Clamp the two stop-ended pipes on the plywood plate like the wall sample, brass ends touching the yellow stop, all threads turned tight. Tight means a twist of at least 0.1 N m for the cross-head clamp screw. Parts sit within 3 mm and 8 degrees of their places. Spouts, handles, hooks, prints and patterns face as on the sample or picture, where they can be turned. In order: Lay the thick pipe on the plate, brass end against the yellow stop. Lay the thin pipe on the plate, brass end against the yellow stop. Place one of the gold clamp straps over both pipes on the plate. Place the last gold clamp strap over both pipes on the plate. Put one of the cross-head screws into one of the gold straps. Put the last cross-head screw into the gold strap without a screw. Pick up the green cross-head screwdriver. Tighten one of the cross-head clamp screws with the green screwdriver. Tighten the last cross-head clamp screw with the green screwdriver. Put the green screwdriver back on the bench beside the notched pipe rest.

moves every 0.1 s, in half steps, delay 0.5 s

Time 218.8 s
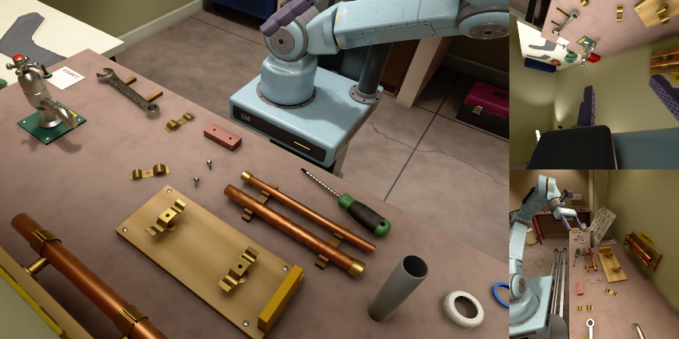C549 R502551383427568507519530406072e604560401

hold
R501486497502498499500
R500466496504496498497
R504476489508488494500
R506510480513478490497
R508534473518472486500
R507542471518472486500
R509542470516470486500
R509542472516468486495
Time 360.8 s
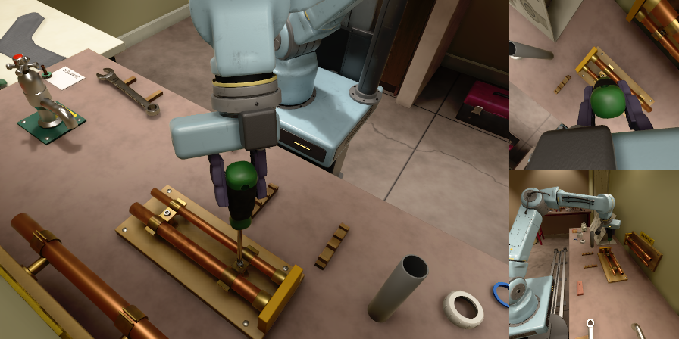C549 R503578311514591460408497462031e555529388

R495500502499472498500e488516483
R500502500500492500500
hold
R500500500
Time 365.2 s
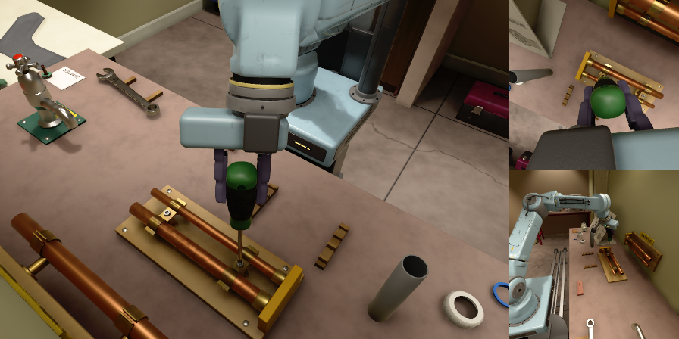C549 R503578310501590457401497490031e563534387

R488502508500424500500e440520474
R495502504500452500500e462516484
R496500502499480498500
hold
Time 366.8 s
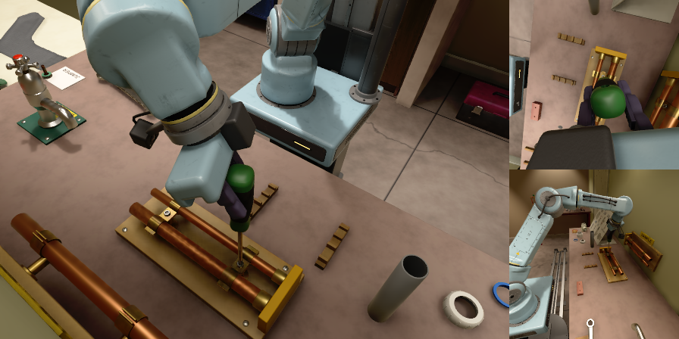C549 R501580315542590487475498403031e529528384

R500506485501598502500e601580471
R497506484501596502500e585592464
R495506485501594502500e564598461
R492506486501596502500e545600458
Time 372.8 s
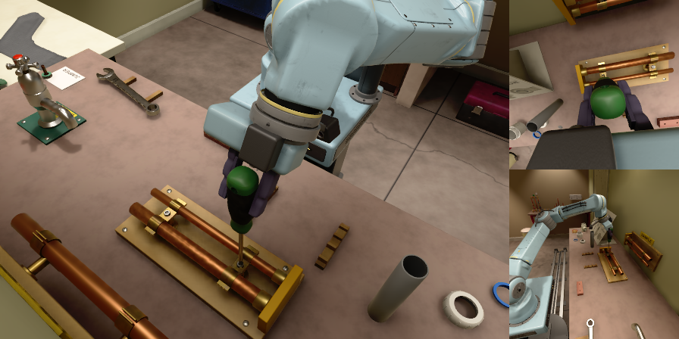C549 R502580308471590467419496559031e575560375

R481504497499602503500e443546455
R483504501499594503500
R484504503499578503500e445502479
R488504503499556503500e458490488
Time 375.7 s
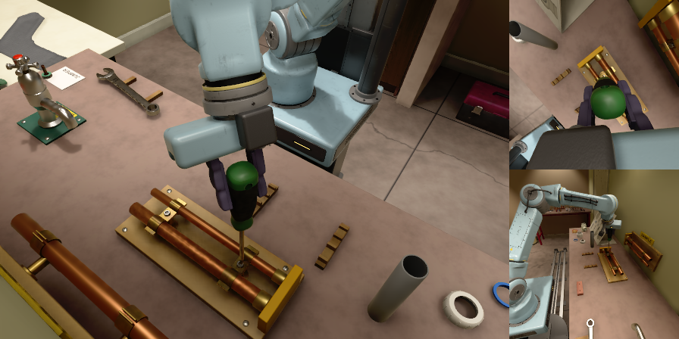C549 R503578312522590463416498445031e551527389

R498502501500482500500
hold
hold
R497510499500488500500
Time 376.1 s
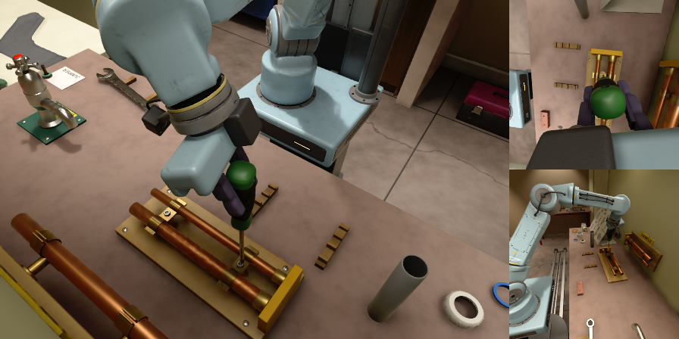C549 R501579315541590486473498404031e531525387

R496516500501482502500
R501512497501512502500
R506510495501550502500
R511512491501580502500
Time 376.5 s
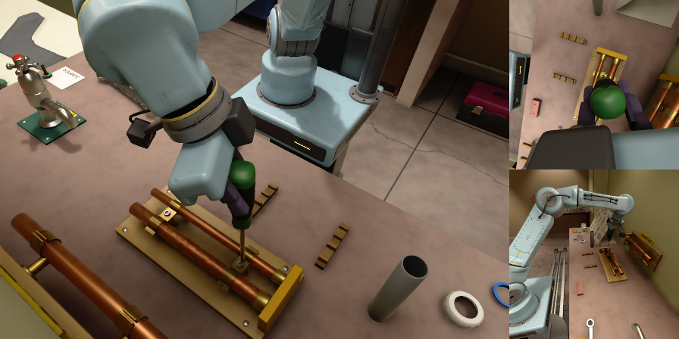C549 R500579315543590492487498401031e527528384

R512512488503596501500
R511512484503606501500
R508512483503606501500
R503510483503606501500
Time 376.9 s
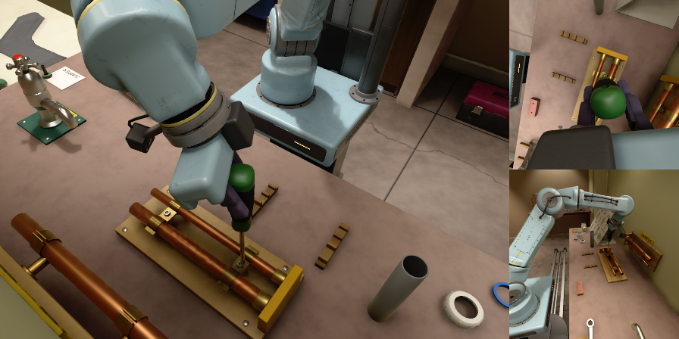C549 R500580315543590490483498402031e527529383

R501510482503602501500e607572474
R498510481503600501500e594590465
R495510485503596501500e575596462
R493510485501592502500e556600458
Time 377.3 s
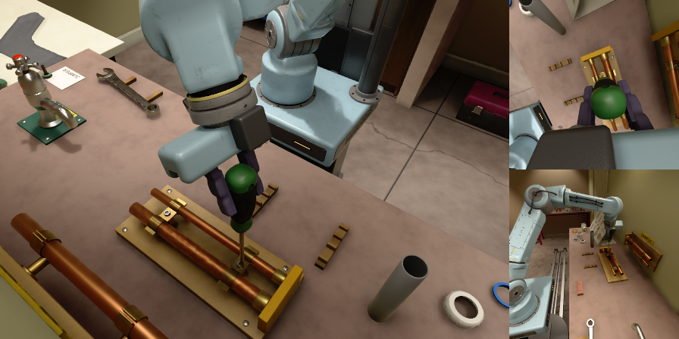C549 R503580313526590464422497437031e545527387

R492510486501584502500
R491510489502568504500
R493510494501540502500
hold
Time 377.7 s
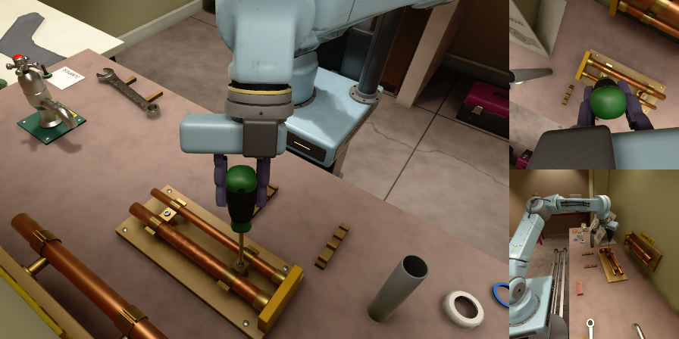C549 R503580309494590457400497508031e567540383

hold
hold
R494506496498528501500
R490506493498556501500
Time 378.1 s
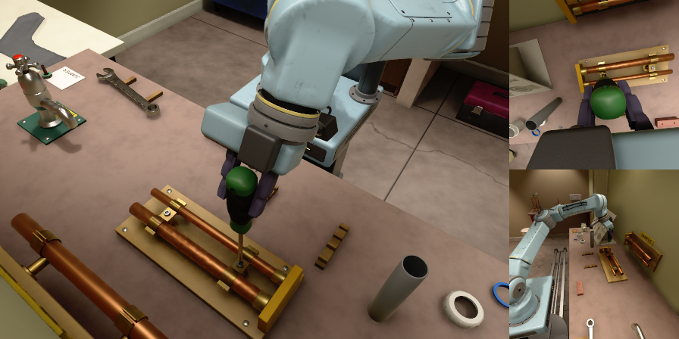C549 R501580307472590468420496560031e574557375

R488506492501578502500e478560461
R485506496499594503500e463562455
R481506497499598503500
R483504501499592503500e441508471
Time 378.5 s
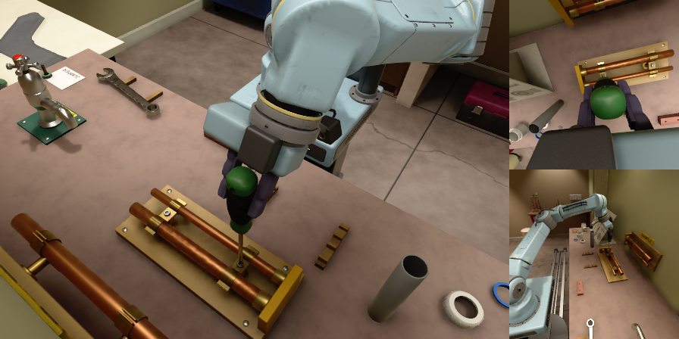C549 R501580307471590469423497563031e574559375

R486504502499576503500e445496481
R488504503499558503500
R493504503499530503500
hold
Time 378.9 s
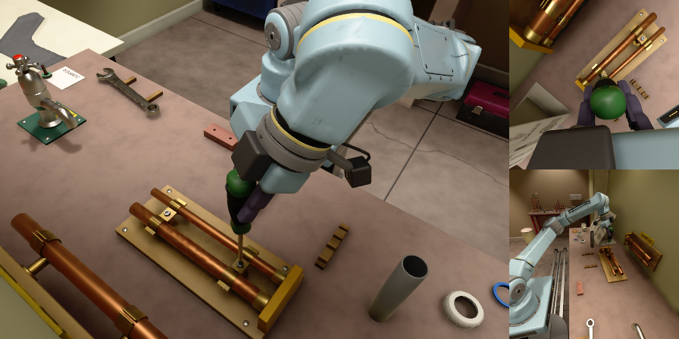C549 R499580306457590492474496596031e570569368

R498504501501502502500
R497504499501502502500
hold
R500502500501498502500
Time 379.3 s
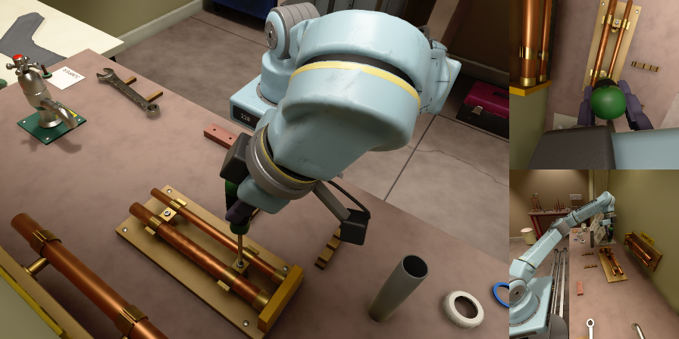C549 R496580307458590513524497597031e557569363

R500494500501486502500
R502484499501470502500
R508484499500442500500
R514492496500416500500
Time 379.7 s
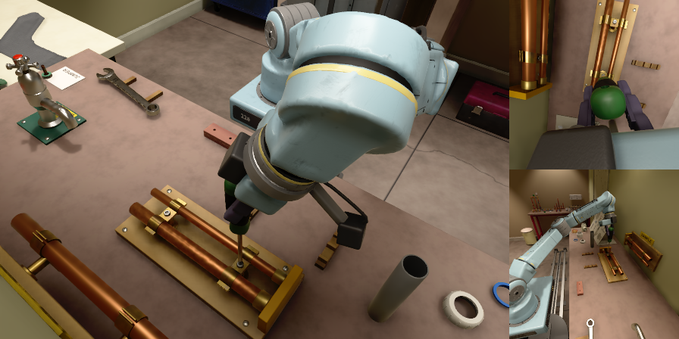C549 R496580307458590514525497597031e556569363

R517496499498400501500
R517496503498394501500e557450549
R516498506498396501500e535438550
R514500507500400500500
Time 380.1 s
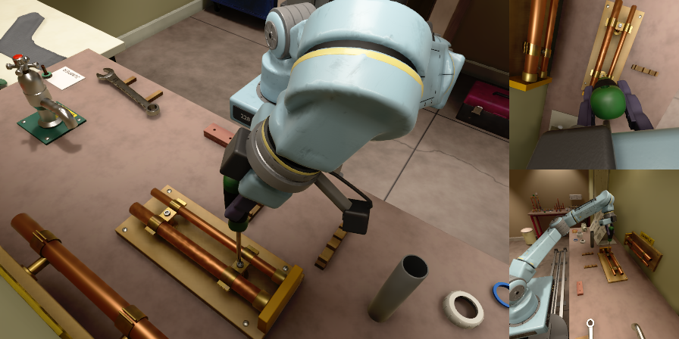C549 R497578307456590507508496600031e559568364

R511498510500404500500
R509498511500404500500
R508500512500406500500
R505500515498404501500e426422535
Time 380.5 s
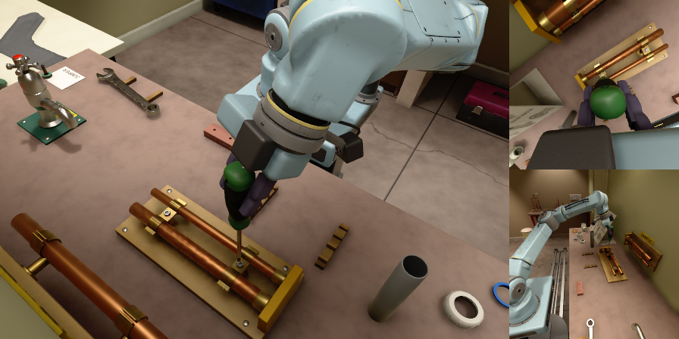C549 R500578307464590475438496578031e572560372

R503500516498402501500
R500500515500402500500
R496498515500402500500
R493498514500400500500
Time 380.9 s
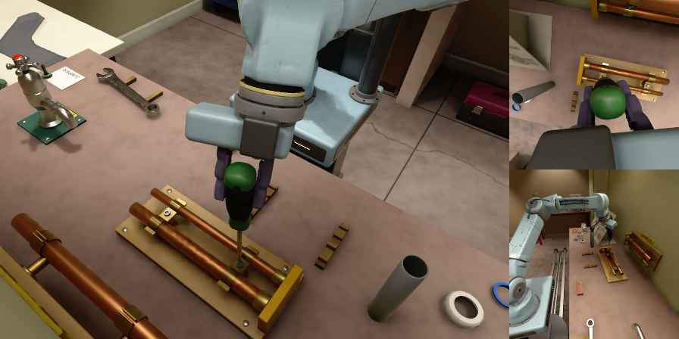C549 R502578309490590458401497516031e569541383

R490500513500398500500
R489502509499410498500e430518470
R490504507499428498500e451524469
R496504502500456500500
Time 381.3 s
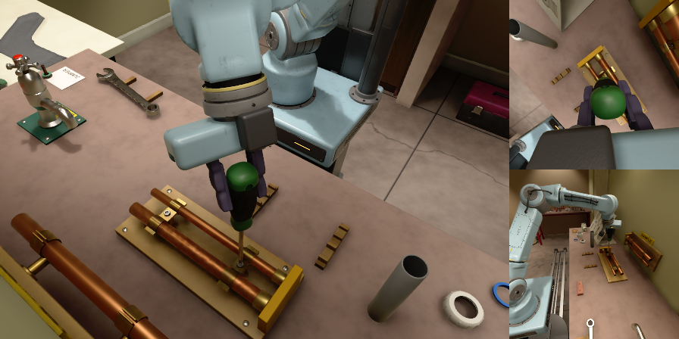C549 R503579312522591464417497444031e550526390

R496502502500482500500
hold
hold
R498508501500490500500
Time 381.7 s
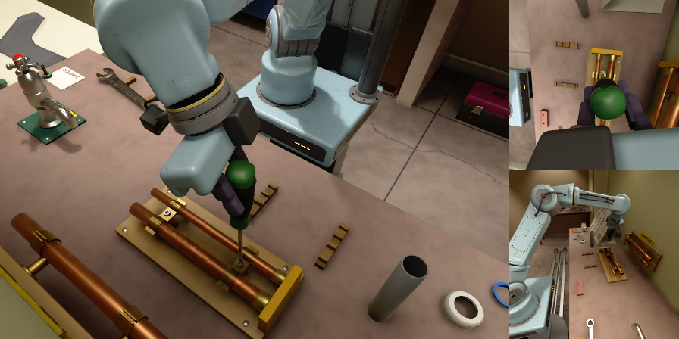C549 R501579314541590487473498404031e531526386

R498514501500484500500
R502510499500508500500
R507504497500542500500
R513504494500572500500
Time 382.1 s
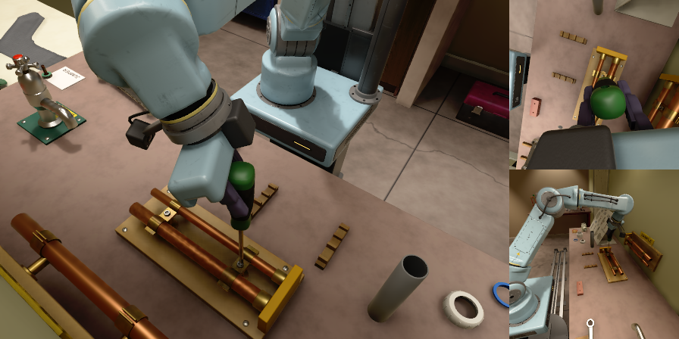C549 R500579315543590493487498401031e527528384

R513504490500590500500
R511504486500600500500
R508504483502602499500
R505504482500602500500
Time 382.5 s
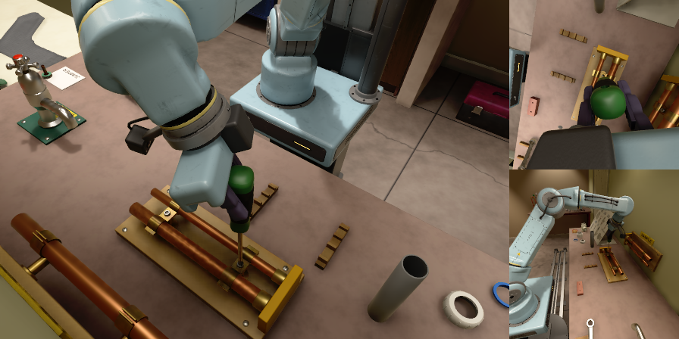C549 R500581315542590492484498401031e527529384

R502504484500600500500
R499504483500598500500e597576472
R497502484500598500500e585592464
R496502486501586502500e562588466
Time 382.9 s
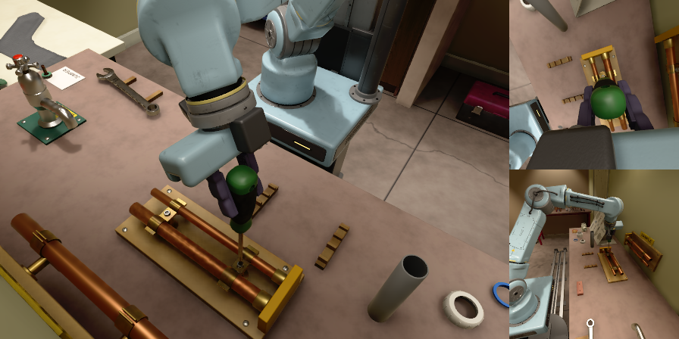C549 R502581313527590466426497433031e544527387

R495502489499568503500e539572470
R495502494498542501500e520544480
hold
hold
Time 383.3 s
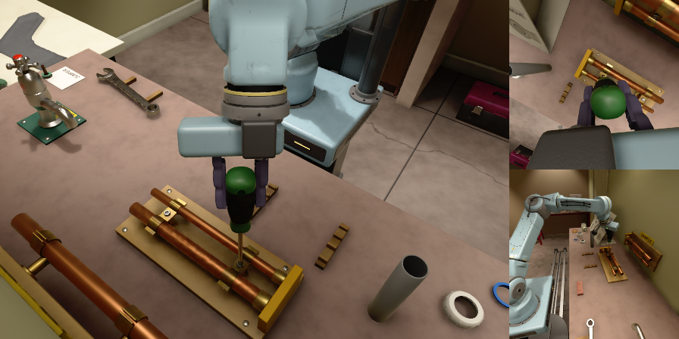C549 R503580310497590457400497502031e565538384

R499500498498496501500
R500496500498492501500
R500488500498492501500
R500478500
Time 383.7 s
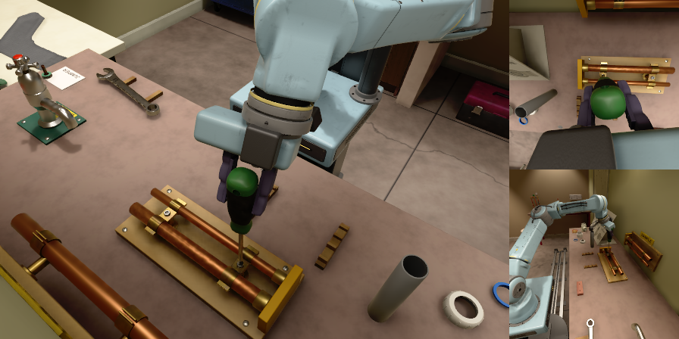C549 R502580308480590462409497541031e574551379

R503468503503498503500
R510462507507496506500
R522488514516490511500
R533520520524486515500
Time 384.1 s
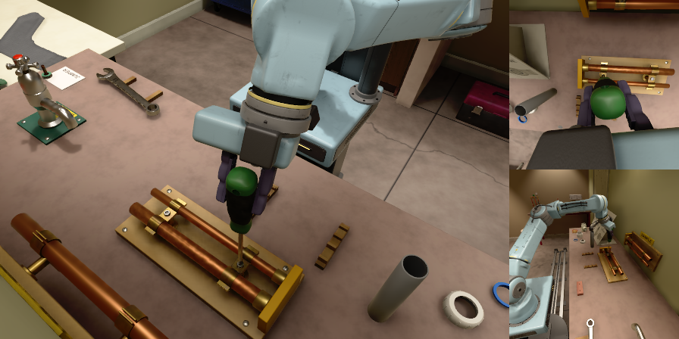C549 R502580308481590461407497538031e573551379

R538536522530484517500
R537538525531484515500
R538540527531484515500
R540542526531484515500e536528506
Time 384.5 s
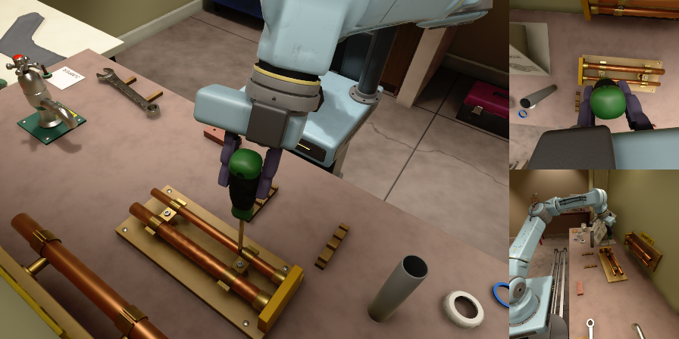C549 R503573309479591464406492534031e572547381

R539540524530484513500
R537538523532484512500
R539538524534484511500
R540538526534484511500
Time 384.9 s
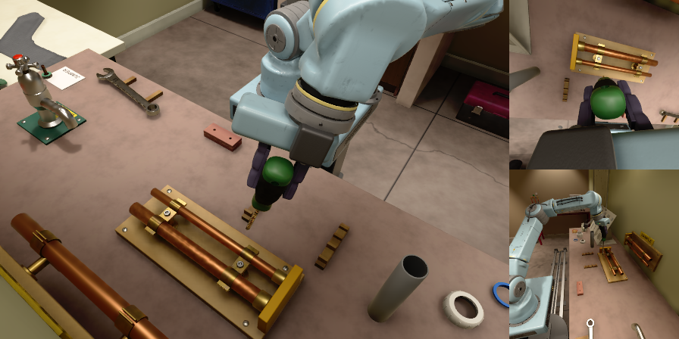C549 R512581314472594481405475519031e578549383

R539538524533484510500
R537538525532484508500
R537538525534484507500
R540538526534486507500
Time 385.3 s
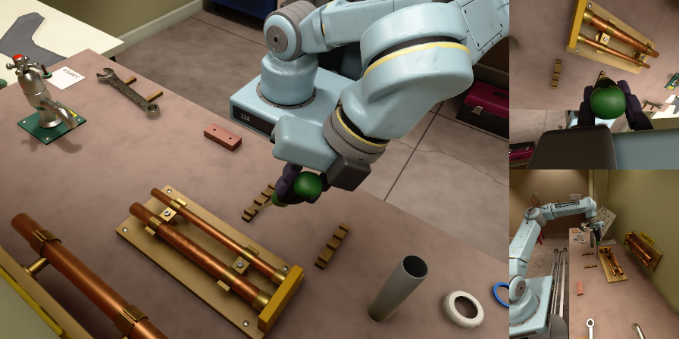C549 R520589320464593500407464500031e586554385

R538536522533486505500
R539536524535486504500
R539536524535486504500
R539536524535486504500
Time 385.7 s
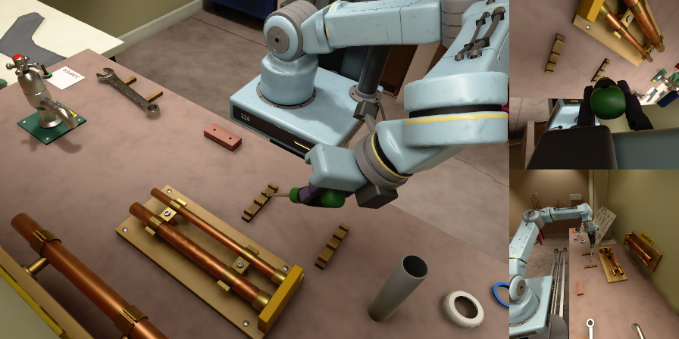C549 R529598325456588518411460479031e591559387

R539536524536488502500
R539536524536490502500
R538536522536490502500e509528496
R539536524537490499500e508530494
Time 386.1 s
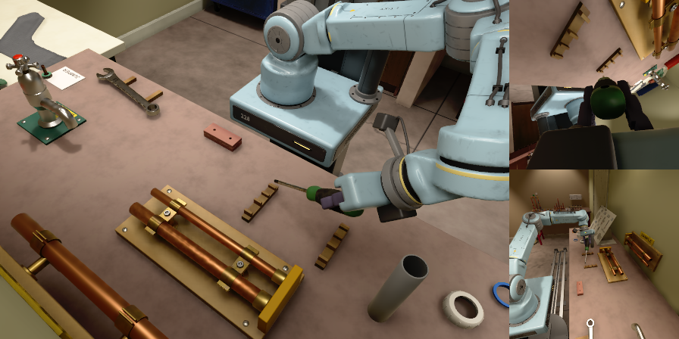C549 R538606331450579535416465459031e595563388

R539536524537490499500
R538536522535492500500
R529538516526494499500
R516538511517496499500
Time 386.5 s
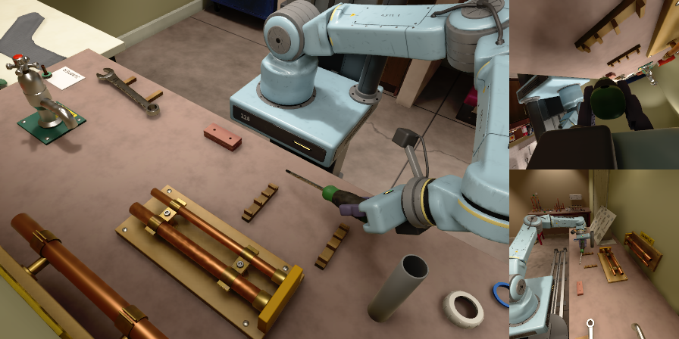C549 R546614336445567550421477444031e597567388

R509528505
R503514501502500499500
R500510500
R500510500
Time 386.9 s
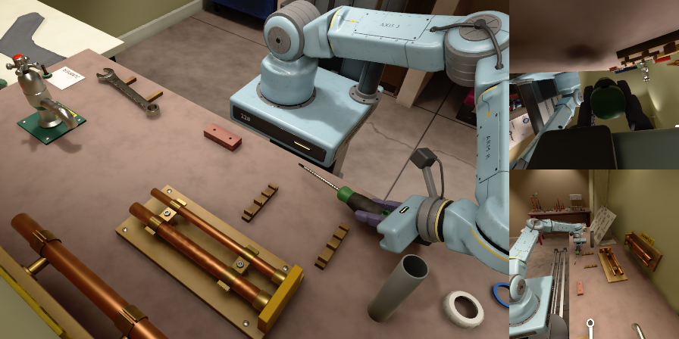C549 R555622341442552562425494434031e599573387

hold
hold
hold
R501500502500500500509
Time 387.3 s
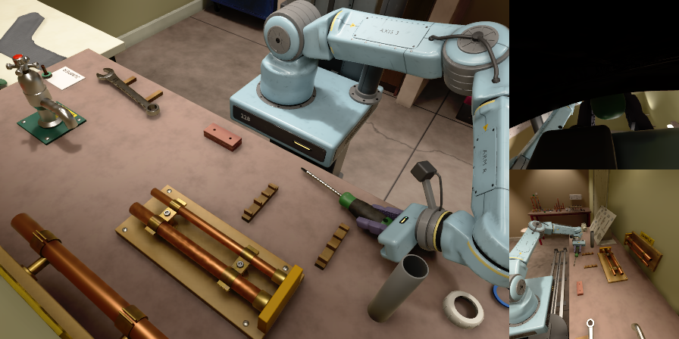C549 R556628342441549564426498433031e599577386

R501500502500500500511
R501500502
R503496501501500502507
R503482501
R501462502500500500508
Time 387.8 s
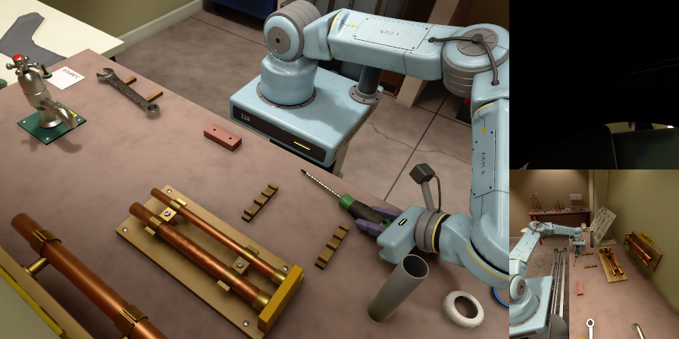C549 R556629342441549564425498433031e599578385

R498438501
R500420500500500500514
R500414500
R500416500500500500513
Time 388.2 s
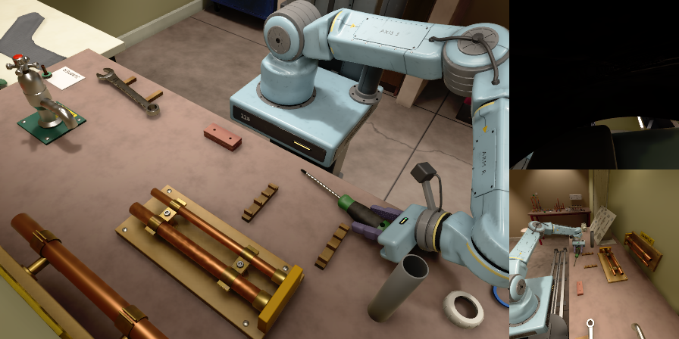C549 R557628342441548564426498433044e600578386

R500432500
R500454500
R500476500
hold
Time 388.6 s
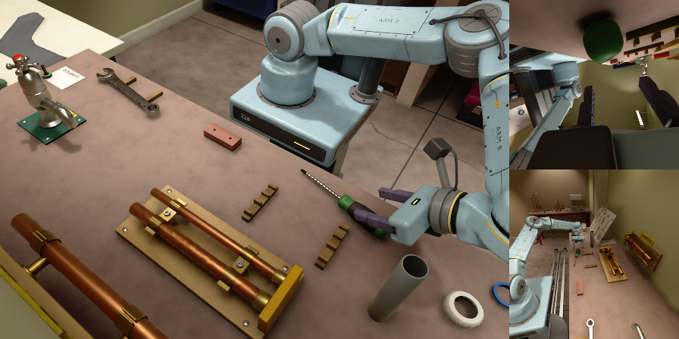C549 R557613342441549564426498433064e598569387

hold
hold
hold
hold
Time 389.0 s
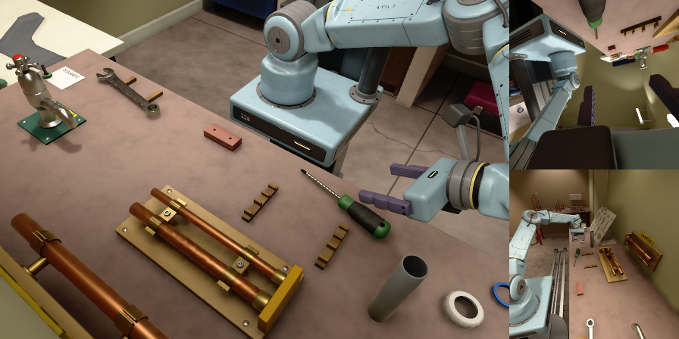C549 R557600342441549564425497433072e594560389

hold
hold
hold
hold
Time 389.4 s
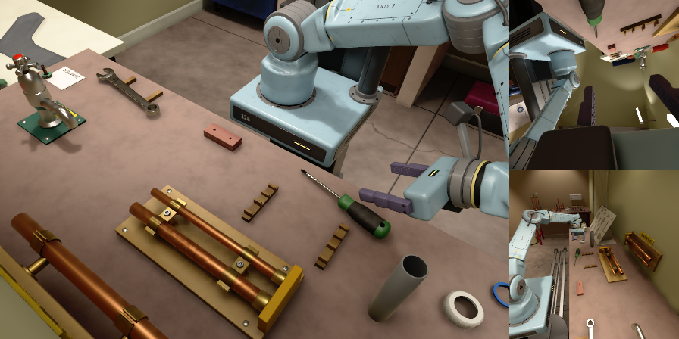C549 R557600342441549564425497433072e594559389

hold
hold
hold
hold
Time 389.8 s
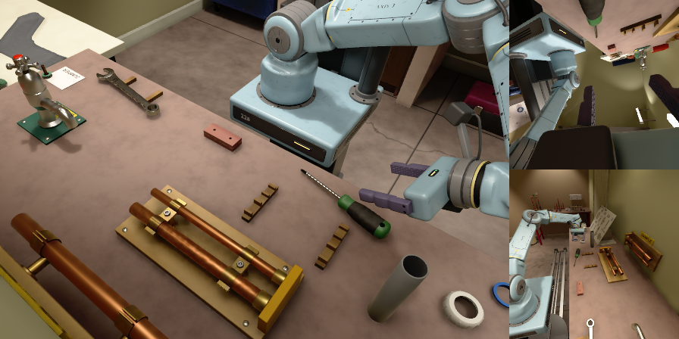C549 R557600342441549564425498433072e594559389

done
